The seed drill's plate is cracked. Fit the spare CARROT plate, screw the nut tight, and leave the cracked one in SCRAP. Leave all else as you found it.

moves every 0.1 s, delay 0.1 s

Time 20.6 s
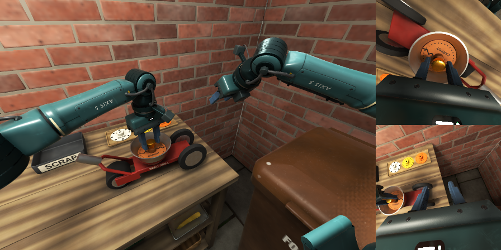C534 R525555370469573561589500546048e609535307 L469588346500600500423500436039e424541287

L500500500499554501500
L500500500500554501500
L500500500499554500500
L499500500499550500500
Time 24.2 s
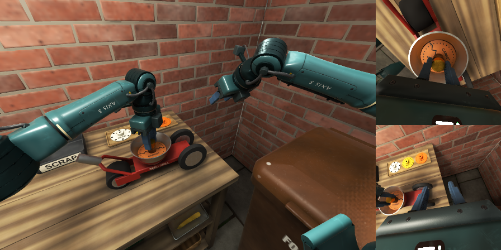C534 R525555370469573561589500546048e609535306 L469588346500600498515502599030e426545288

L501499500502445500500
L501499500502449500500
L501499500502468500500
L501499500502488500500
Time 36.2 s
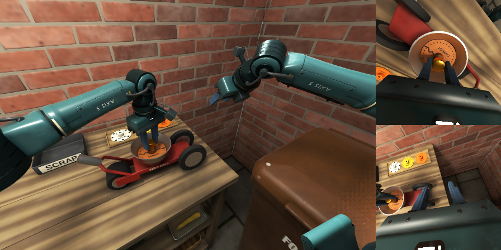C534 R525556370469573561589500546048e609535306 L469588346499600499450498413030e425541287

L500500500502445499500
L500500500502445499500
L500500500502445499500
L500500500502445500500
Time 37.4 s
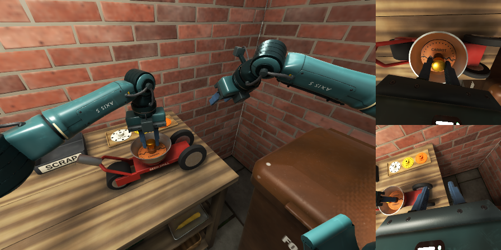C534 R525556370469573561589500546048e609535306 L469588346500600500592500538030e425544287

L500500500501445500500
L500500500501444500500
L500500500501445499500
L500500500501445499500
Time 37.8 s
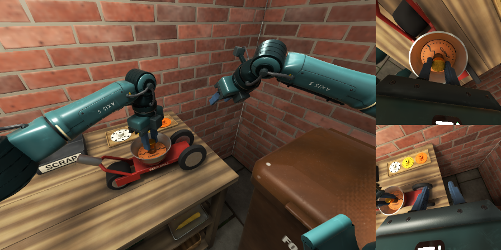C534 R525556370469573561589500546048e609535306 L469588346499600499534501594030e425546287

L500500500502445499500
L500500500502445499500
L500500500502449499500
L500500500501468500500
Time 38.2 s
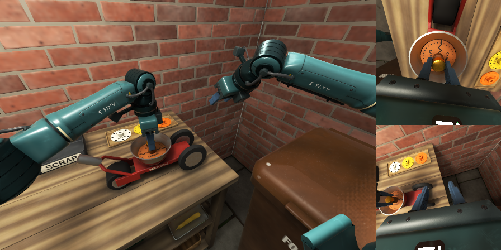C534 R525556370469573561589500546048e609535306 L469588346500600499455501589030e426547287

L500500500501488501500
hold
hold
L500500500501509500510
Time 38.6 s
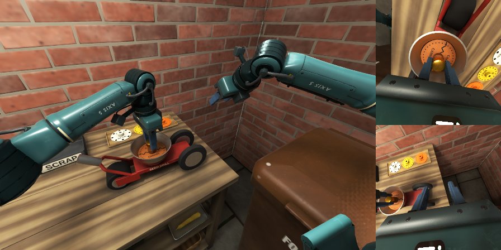C534 R525556370469573561589500546048e609535306 L469588346500600499438501579030e426547287

L500500500501521501509
L500500500500536501500
L500499500500547501500
L500499500500552500500
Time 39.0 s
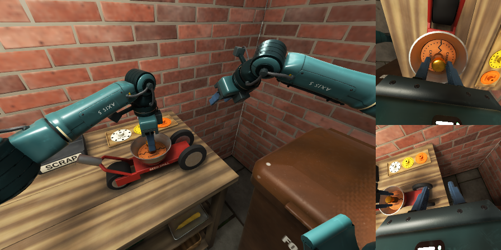C534 R525556370469573561589500546048e609535306 L469588346500600499474501597039e426547287

L500500500499554501500
L500500500499555501500
L501500501499555500500
L500500500499554500500
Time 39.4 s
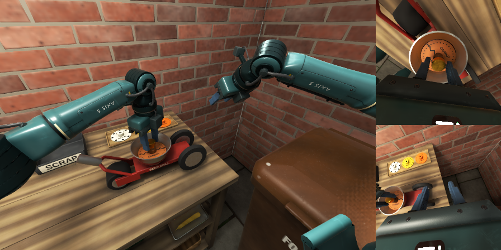C534 R525556370469573561589500546048e609535306 L469588346500600500552501585039e425545287

L500500500500554501500e499500500
L500500500500554501500
L500500500499554500500
L500499500499554500500
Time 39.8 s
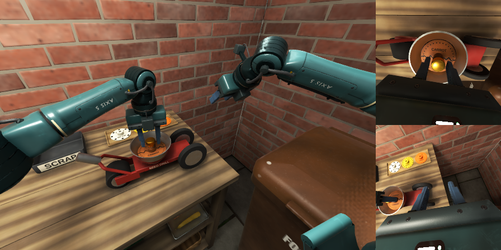C534 R525555370469573561589500546048e609535306 L469586346500600500598500521039e425543287

L499500500499554501500
L500500500499555501500
L500500500499555500500
L500500500499554500500
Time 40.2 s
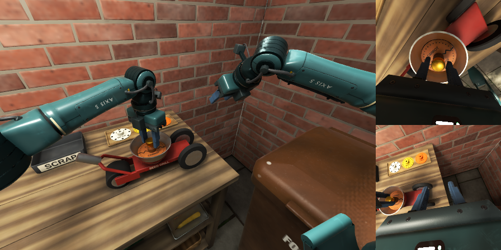C534 R525555370469573561589500546048e609534307 L469586346500600499582500442039e425541287

L500500500499554500500
L500500500499554500500
L500500500500554500500
L500500500500554501500
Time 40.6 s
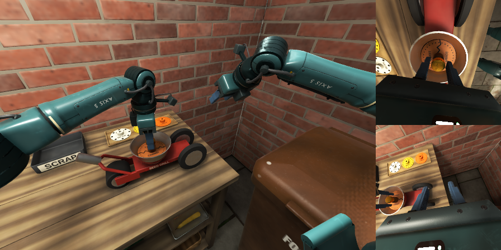C534 R525555370469573561589500546048e609534307 L469586346500600499515499401039e424540287

L500500500499554501500
L500500500499554501500
L500500501499555500500
L500500500499554500500
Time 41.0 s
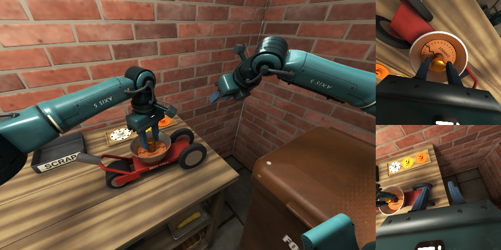C534 R525555370469573561589500546048e609534307 L469586346500600500438500422039e424539287

L500500500499554501500
L500500500499555501500
L500500500499554500500
L500500500499554500500
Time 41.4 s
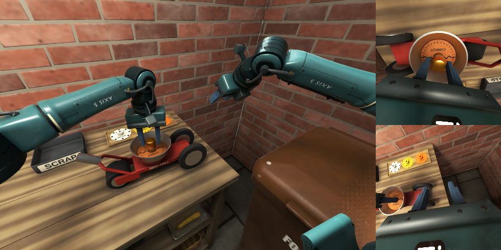C534 R525555370469573561589500546048e609534307 L469586346500600499400500492039e424539287

L499500500500551501500
L500500500500531501500
L500500500500511500500
hold
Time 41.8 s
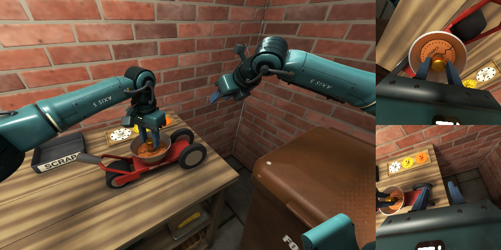C534 R525555370469573561589500546048e609534307 L469586346499600500412500548039e424538287

hold
L500500500500495500461
L500500500500487500500
L500500500500471500500
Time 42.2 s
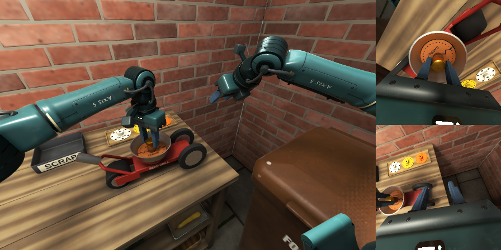C534 R525555370469573561589500546048e609534307 L469586346500600500410500544031e424538287

L500500500500454499500
L500500500501446499500e499504500
L500500500501445500500
L500500500501445499500
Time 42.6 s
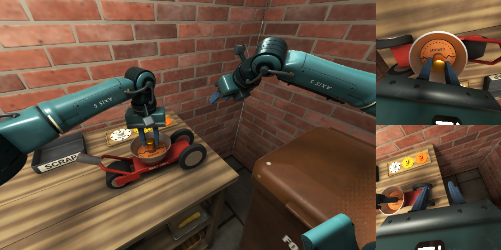C534 R525555370469573561589500546048e609535306 L469587346499600500402499478030e424540287

L500500500501445499500
L500500500501445499500
L500500500502445499500
L500500500502445499500
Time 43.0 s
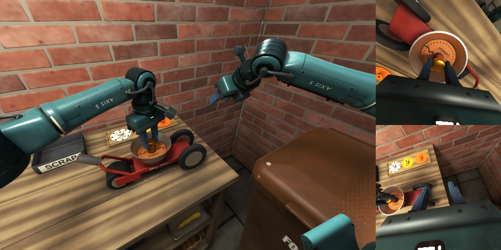C534 R525556370469573561589500546048e609535306 L469587346499600498450498413030e425540287

L500500500502445499500
L500500500502445500500
L500500500502445500500
Re500500500 L500500500503445500500e498506500
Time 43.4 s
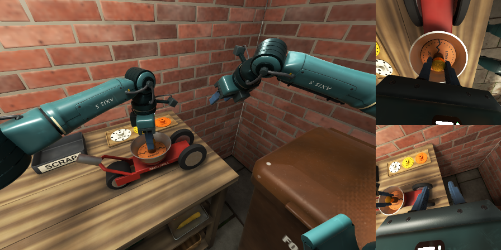C534 R525556370469573561589500546048e609535306 L469587346500600498530498405030e425541287

L500500500503446501500
L500500500502445501500
L500500500501445500500
L500500500501444500500
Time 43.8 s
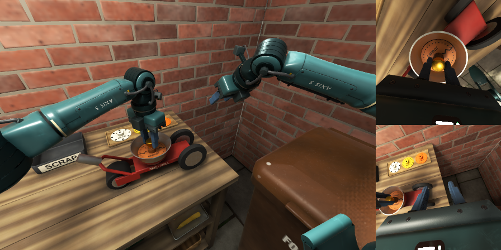C534 R525556370469573561589500546048e609535306 L469587346500600499590499457030e425542287

L500500500501444500500
L500500500501445500500
L500500500501445500500
L500500500501445500500
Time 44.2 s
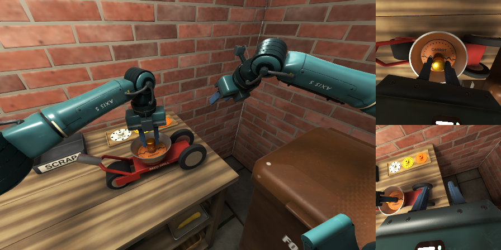C534 R525556370469573561589500546048e609535306 L469587346500600500592500538030e425543287

L500500500501445500500
L500500500501445499500
L500500500501445499500
L500500500502445499500
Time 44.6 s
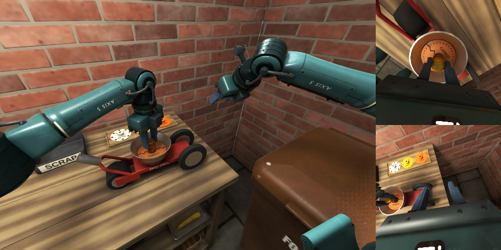C534 R525556370469573561589500546048e609535306 L469587346499600499535502594030e425544287

L500500500502445499500e499506500
L500500500502445500500
L500500500502449500500
L500500500502468500500
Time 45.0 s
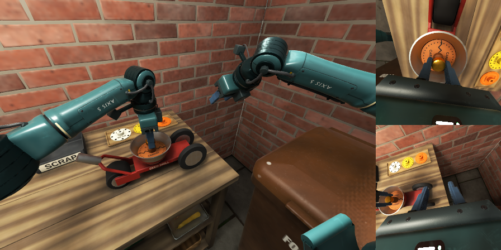C534 R525555370469573561589500546048e609535306 L469586346500600499455501589030e426545288

L500500500501488500500
hold
hold
L500500500501510501510
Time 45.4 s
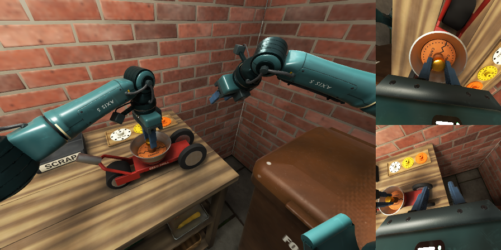C534 R525555370469573561589500546048e609535306 L469586346500600499438501579030e426546288

L500500500500521501509
L500500500500535501500
L500500500500547501500
L500500500500552501500
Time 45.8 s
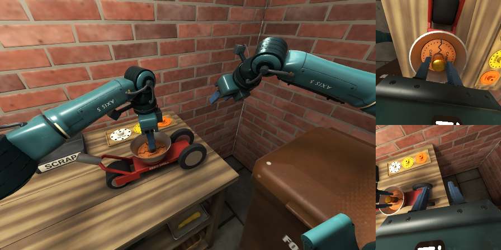C534 R525555370469573561589500546048e609535307 L469586346500600499474500596039e426545288

L500500500499554500500
L500500500499554500500
L500500501499554500500
L500500500500554501500
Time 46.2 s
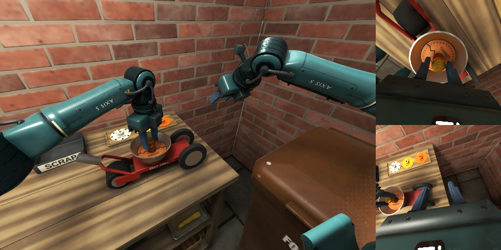C534 R525555370469573561589500546048e609535307 L469586346500600499552500586039e425543287

L500500500500554501500
L500500500499554500500
L500500500499554500500
L500500500499554501500
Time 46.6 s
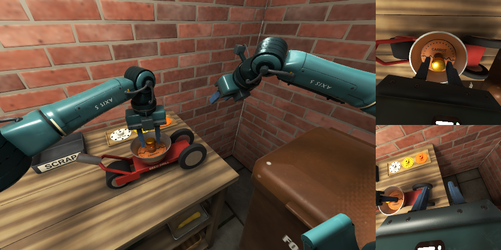C534 R525555370469573561589500546048e609535307 L469586346500600499598500522039e425542287

L500500500499554501500
L500500500499554500500
L500500500500554500500
Re500499500 L500500500500554500500e499502500
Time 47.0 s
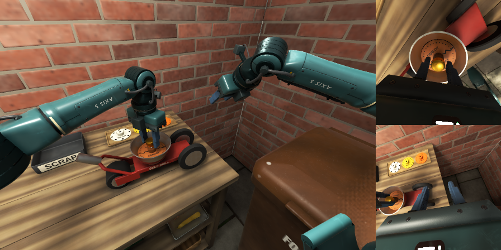C534 R525555370469573561589500546048e609535307 L469586346500600499583500444039e425541287

L500500500499554501500
L500500500499554501500
L500500500499554500500
L500499500499553500500
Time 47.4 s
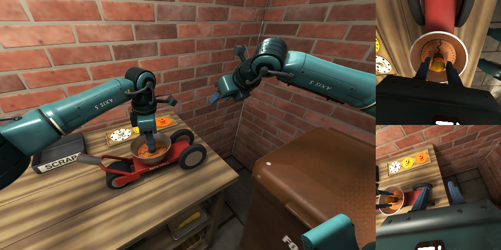C534 R525555370469573561589500546048e609535306 L469587346500600500516500401039e424541287

L500500500499553501500
L500500500499554501500
L500500500499554500500
L500500500499554500500
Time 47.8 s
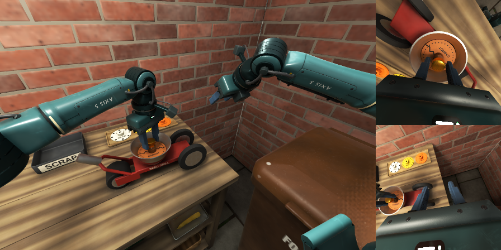C534 R525555370469573561589500546048e609535306 L469587346499600499439499420039e424540287

L500500500500554500500
L500500500500554500500
L499500500499554501500
L500500500499554501500
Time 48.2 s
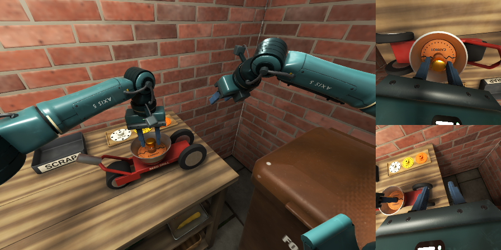C534 R525555370469573561589500546048e609535306 L469587346500600500401500489039e424539287

L500500500499550501500
L500500500500532501500
hold
hold
